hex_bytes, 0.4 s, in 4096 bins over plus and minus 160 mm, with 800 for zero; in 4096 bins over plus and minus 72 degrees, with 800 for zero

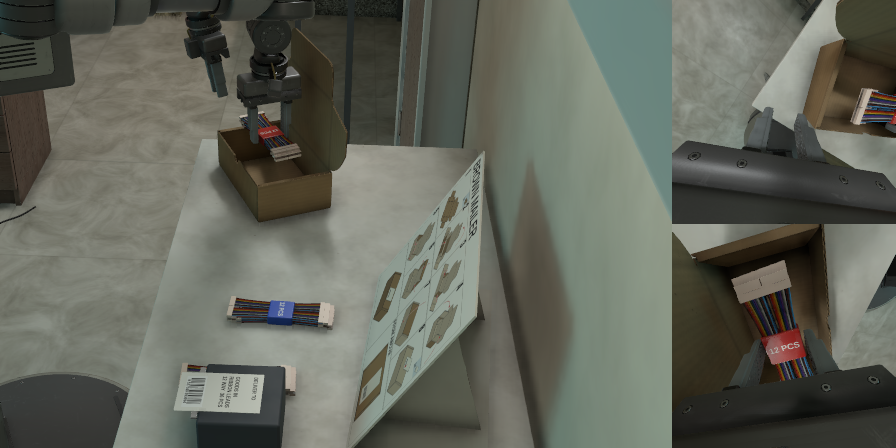R -100 893 1697, 0 100 0, -92 0 -40, 50. L -211 879 1859, 19 98 -7, 38 -14 -92, 29. Base. Camera 1010, 2 54 84, 100 -3 0

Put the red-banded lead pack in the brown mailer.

7F57F8B2180080080D9C0800800800800800800BCB800800800
